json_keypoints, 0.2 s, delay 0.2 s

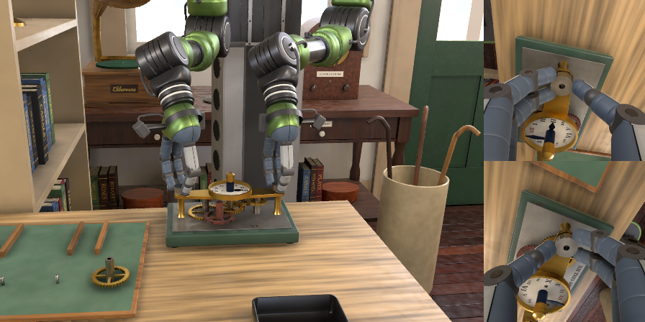R 401 -355 95, -1 0 -100, -97 -23 1, 16, tips 0 -17 145, 12 17 146, -12 16 146. L 444 -177 96, -1 0 -100, 99 -13 -1, 16, tips 0 16 145, 12 -17 146, -12 -16 146. Base. Camera 1266 -558 441, -89 33 -32, 34 94 2
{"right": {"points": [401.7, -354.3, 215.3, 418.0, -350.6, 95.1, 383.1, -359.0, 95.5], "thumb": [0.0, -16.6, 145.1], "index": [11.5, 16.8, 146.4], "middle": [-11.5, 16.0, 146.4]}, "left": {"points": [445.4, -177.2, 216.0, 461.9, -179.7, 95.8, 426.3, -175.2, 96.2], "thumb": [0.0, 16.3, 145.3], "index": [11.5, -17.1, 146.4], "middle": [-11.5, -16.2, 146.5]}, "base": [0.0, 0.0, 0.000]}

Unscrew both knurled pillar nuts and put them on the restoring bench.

{"right": {"points": [400.1, -352.7, 216.7, 403.5, -342.6, 96.7, 398.1, -363.3, 96.7], "thumb": [0.0, -9.1, 143.2], "index": [11.5, 10.3, 144.2], "middle": [-11.5, 8.9, 143.9]}, "left": {"points": [443.8, -173.9, 216.3, 450.4, -165.8, 96.3, 437.9, -183.2, 96.4], "thumb": [0.0, 10.3, 143.1], "index": [11.5, -10.8, 144.5], "middle": [-11.5, -10.6, 144.6]}, "base": [-0.1, 0.0, 0.000]}
